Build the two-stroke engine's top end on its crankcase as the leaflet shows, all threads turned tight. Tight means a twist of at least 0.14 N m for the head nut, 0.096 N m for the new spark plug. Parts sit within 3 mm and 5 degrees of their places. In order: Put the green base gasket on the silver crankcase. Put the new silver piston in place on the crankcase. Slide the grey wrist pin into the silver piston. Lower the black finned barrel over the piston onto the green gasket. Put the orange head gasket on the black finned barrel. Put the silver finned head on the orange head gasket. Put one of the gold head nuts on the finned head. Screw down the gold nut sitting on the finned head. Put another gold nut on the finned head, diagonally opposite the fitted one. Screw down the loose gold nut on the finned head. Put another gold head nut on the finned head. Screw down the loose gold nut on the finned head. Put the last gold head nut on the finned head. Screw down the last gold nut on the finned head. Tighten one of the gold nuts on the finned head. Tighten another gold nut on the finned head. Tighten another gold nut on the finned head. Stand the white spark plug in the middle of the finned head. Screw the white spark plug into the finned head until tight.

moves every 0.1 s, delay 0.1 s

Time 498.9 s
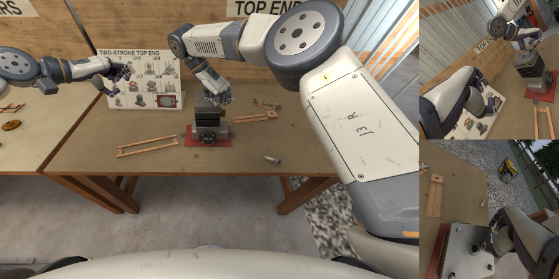C551 R507588362500600499594500467011t517529606i518565607m506544573r490542564l479538557e538524313 L429569362536587535439550439020t517478606i517429608m506457574r490460566l479461559e362550259 E500550

R501499502501440500500r500499501l500500501
R501500502501441500500
R500500500500441500500r500499501
R501500500500441500500l500501501
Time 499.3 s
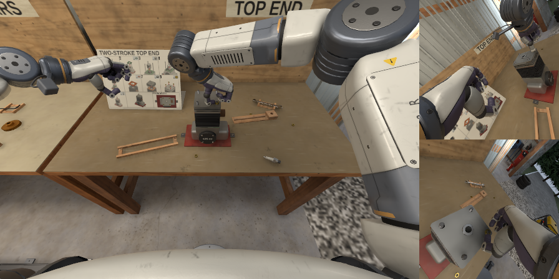C551 R507587363500600500582500558010t517529606i518565607m506544574r490540565l479538559e562520313 L429569362536586535439550439020t517478606i517429608m506457574r490460566l479461559e362550259 E500550

R501501501500440500500
R501501501500441500500
R501501501499441500500e553512488
R500501501499442500500
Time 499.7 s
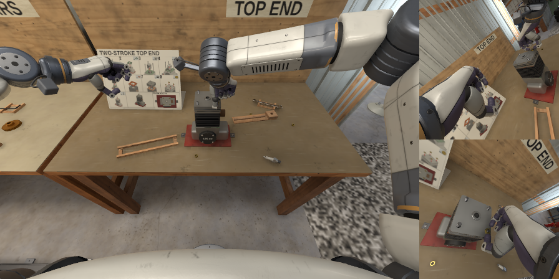C551 R507587363501600500511500599010t517529606i518565607m506544574r490540566l478539560e584522309 L429569362536587535439550439020t517478606i517429608m506457574r490460566l479461559e362550259 E500550

R500501501500448501500
R500501501500453501500e527521494
R500501502499456501500
R499501502499457501500
